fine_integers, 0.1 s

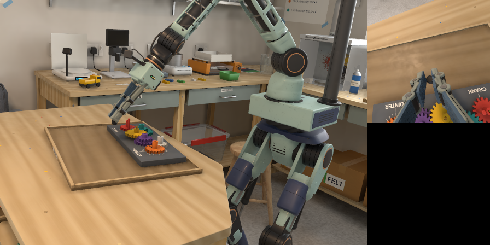R 684 -175 115, 59 -16 -79, -26 -97 1, 14. Camera 1342 765 441, -68 -67 -28, -72 69 8
68365,-17512,11534,28704,-3729,9721,1424

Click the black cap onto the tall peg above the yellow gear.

63634,-16890,11361,28724,-3820,9530,0
